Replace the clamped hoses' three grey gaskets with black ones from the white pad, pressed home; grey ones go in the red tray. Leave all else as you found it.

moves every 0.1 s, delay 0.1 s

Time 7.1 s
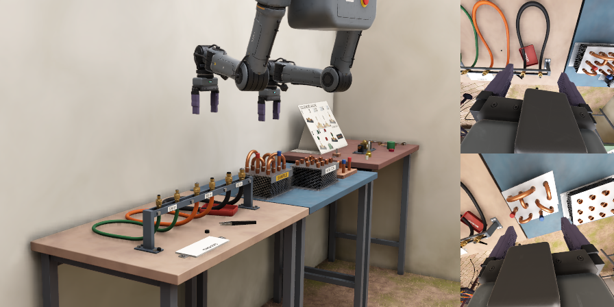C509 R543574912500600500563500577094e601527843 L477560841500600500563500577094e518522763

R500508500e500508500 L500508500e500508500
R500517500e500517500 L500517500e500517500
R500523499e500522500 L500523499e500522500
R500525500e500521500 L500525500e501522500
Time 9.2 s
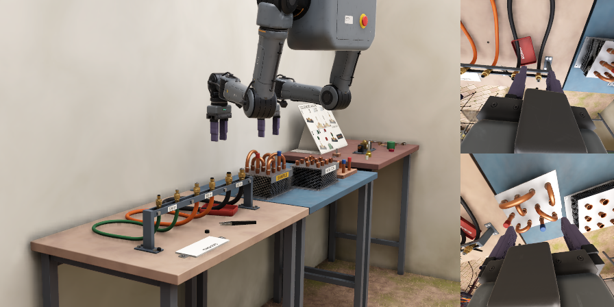C509 R542591912500600500563500577094e601544844 L493587835500600500558500581035e525543753

L531531486500496500500
L531532486500496499500
L528529488500497499500
L523525490500498500500
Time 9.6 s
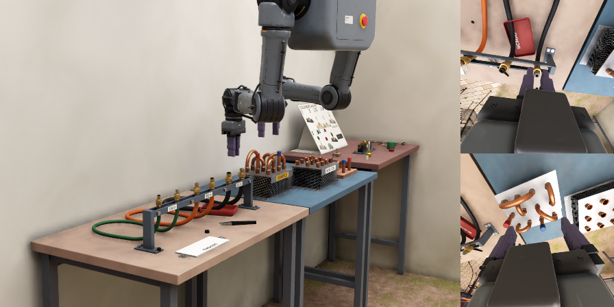C509 R542591912500600500563500577094e601544844 L506601829500600500553500585017e531545744

L515518493500498500500
L509512496
L505506498
hold
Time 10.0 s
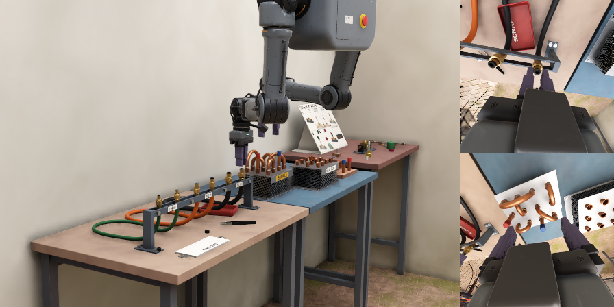C509 R542591912500600500563500577094e601544843 L512608827500600500551500586017e534546740

L500500500
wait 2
L500502500
L500506501
L500508501
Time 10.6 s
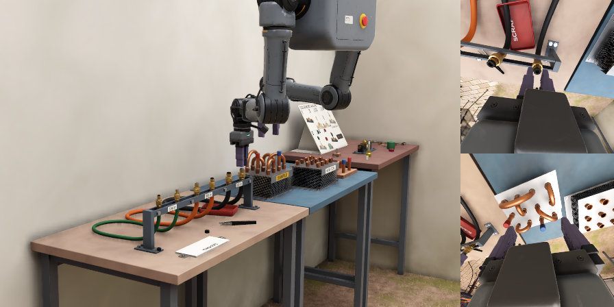C509 R542591912500600500563500577094e601544843 L513609827500600500551500586017e535546740

L500508500
L500506499
hold
L500502500500500500482
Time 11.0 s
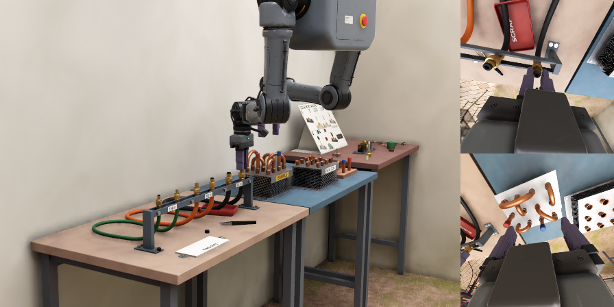C509 R542591912500600500563500577094e601544843 L513611827500600500551500586018e535546740

hold
hold
hold
hold
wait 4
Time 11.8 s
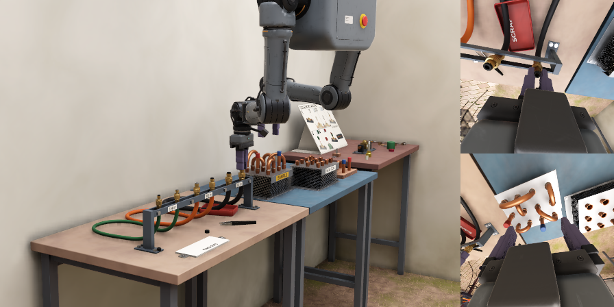C509 R542591912500600500563500577094e601544843 L513611827500600500551500586014e535546740

hold
L500497501
L500492502
L499485503
L496478505
L486479503
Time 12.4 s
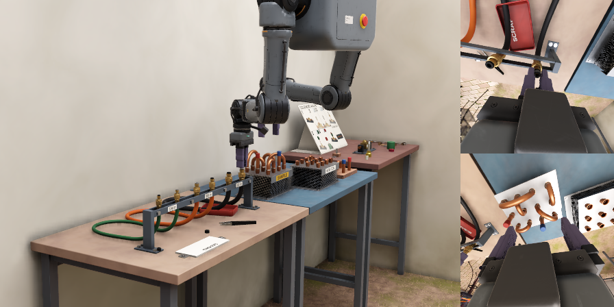C509 R543591912500600500563500577094e601544844 L512608827500600500551500586014e535546740

L476488499
L469505495
L467523493
L473538491
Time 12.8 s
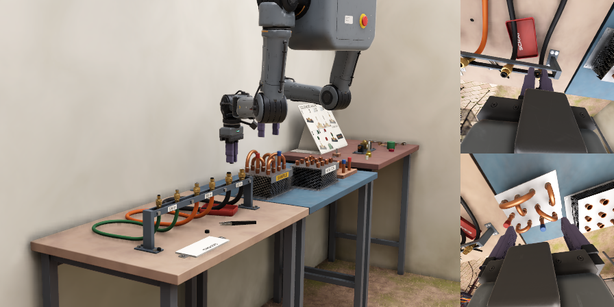C509 R542591912500600500563500577094e601544843 L501606826501600500551500586014e533546742

L480546491
L487550491
L491551490
L495547492
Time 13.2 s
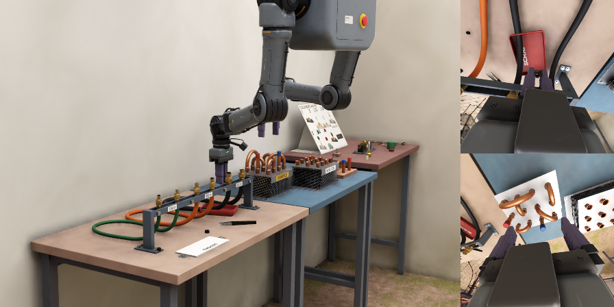C509 R542591912500600500563500577094e601544843 L493627822501600500551500586014e533545745

L497539495
L498528498
L499517499
L500507500
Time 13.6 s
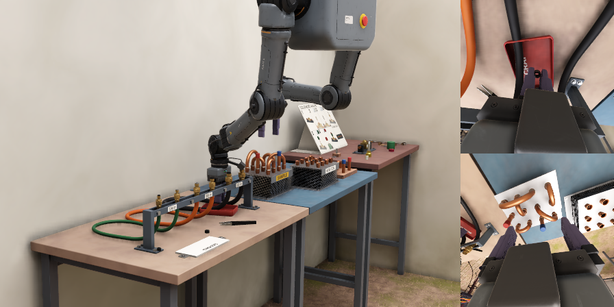C509 R542591912500600500563500577094e601544843 L492642820500600500551500586014e531544750

hold
hold
L500509500
L500517500
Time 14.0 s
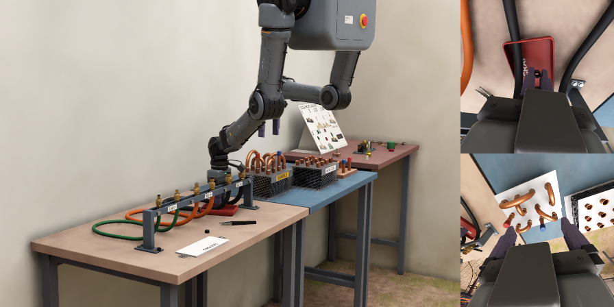C509 R542591912500600500563500577094e601544843 L492645820500600500551500586014e530544752

L500514501
L500507500500500501510
L500503500500500501507
hold
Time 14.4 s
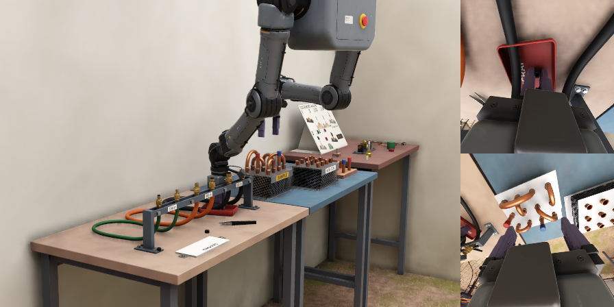C509 R542591912500600500563500577094e601544844 L492649820499600500551500586014e528543755

hold
hold
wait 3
L500493499
L499484499500500500503
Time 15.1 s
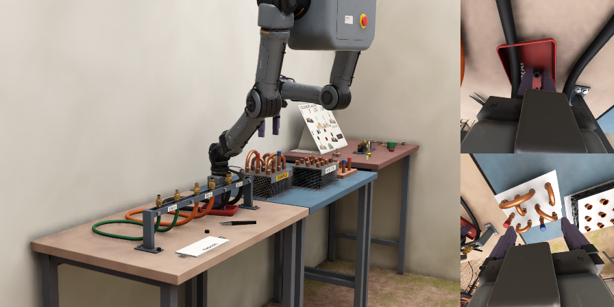C509 R542591912500600500563500577094e601544843 L492649820499600500551500586021e528543755

L496472496
L494462492501500501500
L492456486502500503500
L491454479502500504500
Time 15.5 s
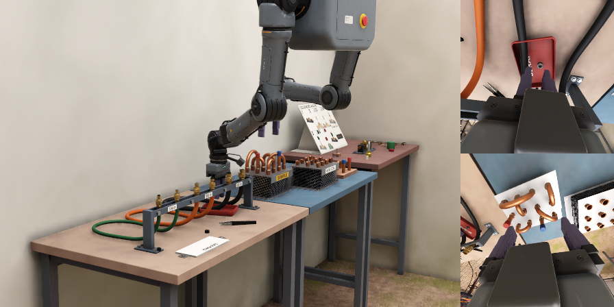C509 R542591912500600500563500577094e601544843 L490635818498600501551500586024e532545747

L493455473502500504500
L495458469503500505500
L497462463504500506500
L499467458504500506500
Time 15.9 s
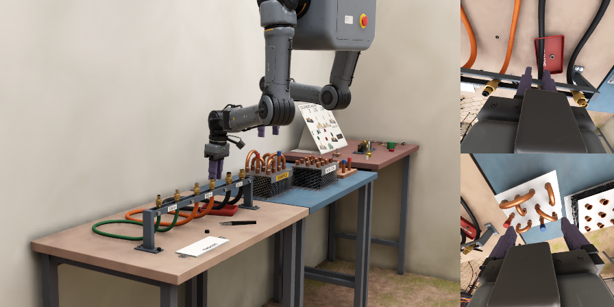C509 R542591912500600500563500577094e601544844 L487615806491599506551500586024e537546728

L502476454504500507500
L504484452504500508500
L503496449504499508500
L502506449505499508500e525476453
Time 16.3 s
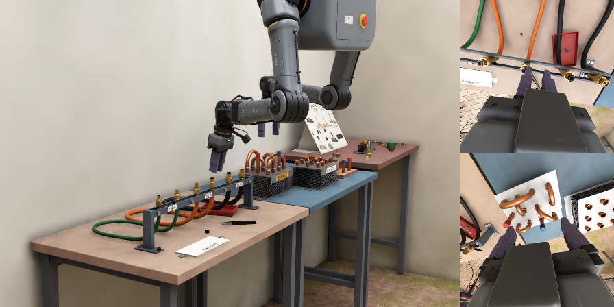C509 R542591912500600500563500577094e601544844 L489606785480597512551500586024e544541705

L500518452504500507500e524477462
L497528457504500507500
L493536463504500506500
L491540469503500505500
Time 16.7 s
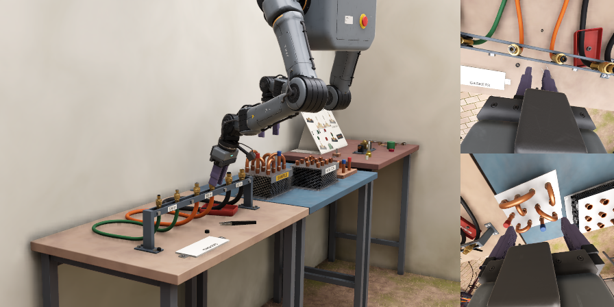C509 R542591912500600500563500577094e601544843 L488615765470594518550500586024e555532688

L488544475502500504500
L486546480502500503500
L486543486501500502500
L489537492501500502500
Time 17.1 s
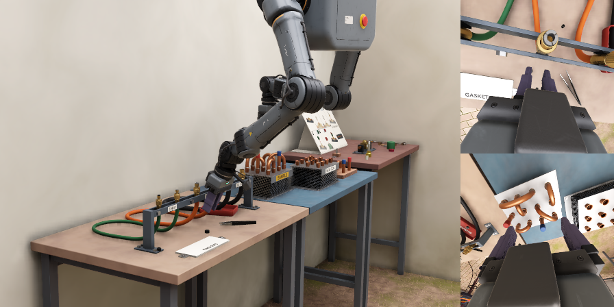C509 R542591912500600500563500577094e601544844 L483635754464591521550500586024e553532688

L494527497
L498516498
L500507499
L500502500
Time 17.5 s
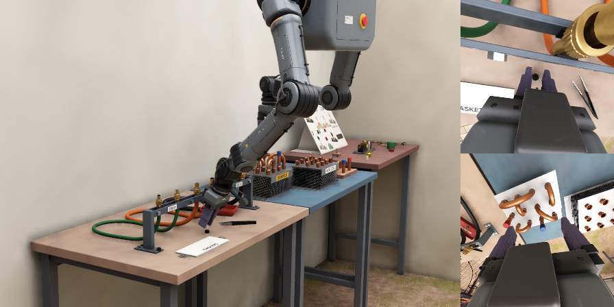C509 R543591912500600500563500577094e601544843 L481645753463590522551500586024e549535693

hold
hold
L500503500
L500507501
L500509501
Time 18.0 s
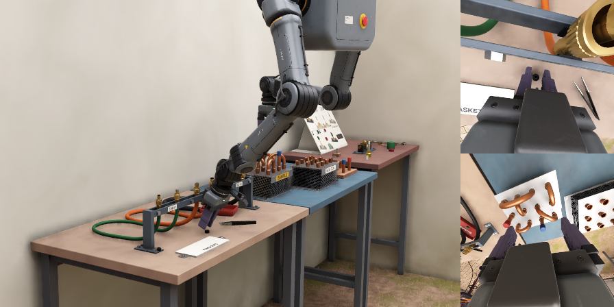C509 R542591912500600500563500577094e601544844 L481646753463590521550500586024e549536693

L500508500
hold
L500502500
L500501500500500500476
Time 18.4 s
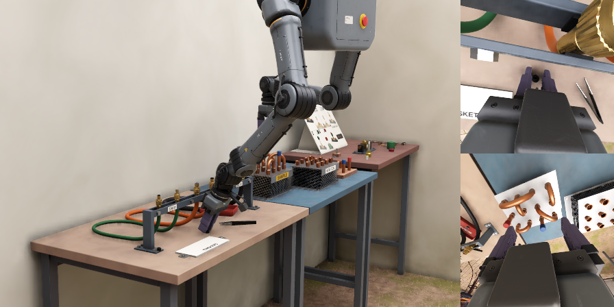C509 R542591912500600500563500577094e601544844 L481649753463590522551500586024e548537695

hold
hold
hold
hold
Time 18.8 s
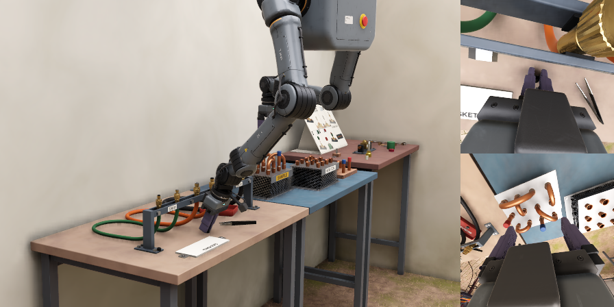C509 R542591912500600500563500577094e601544844 L481649753463590522551500586010e548537695

hold
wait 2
L502496503
L505491508
L511484515
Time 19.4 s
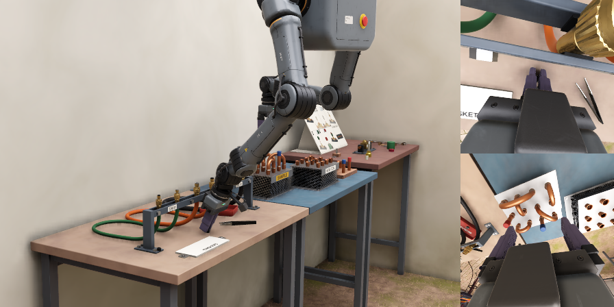C509 R542591912500600500563500577094e601544844 L481649753463590522551500586009e548537695

L516477523
L521473528
L521470531
L521468532
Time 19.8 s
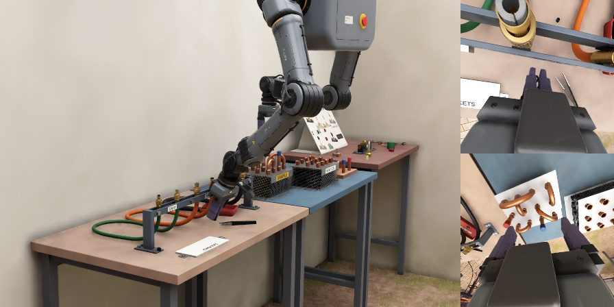C509 R543591912500600500563500577094e601544844 L489638764463591522551500586009e556535695

L521467532
L520467531e506501506
L518467531
L516466532
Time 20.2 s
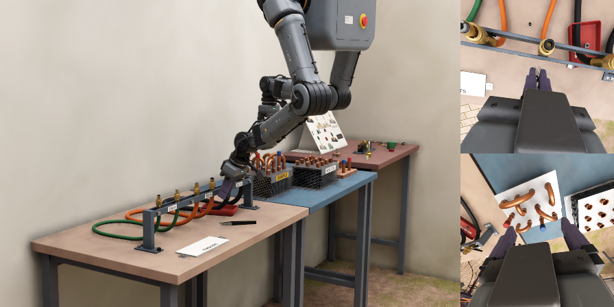C509 R543591912500600500563500577094e601544844 L497623778463591522551500586009e559536698

L515466533
L511468535
L507473538
L505483544
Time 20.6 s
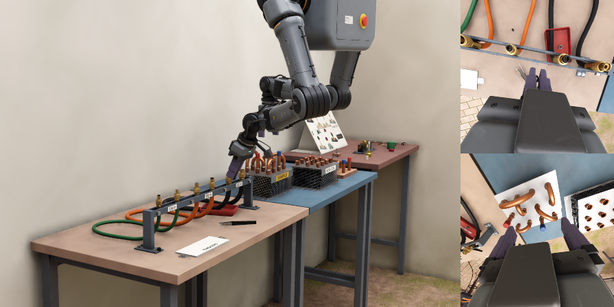C509 R543591912500600500563500577094e601544843 L503608794463590522551500586009e559540708

L506493548
L508499548
L510503547
L512504541
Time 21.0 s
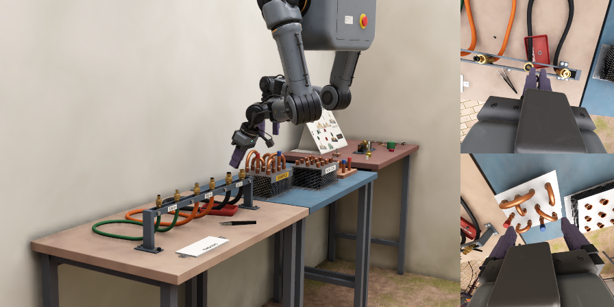C509 R542591912500600500563500577094e601544844 L505605812463590522550500586009e557544724

L512503533
L509503522
L505503513
L502501506
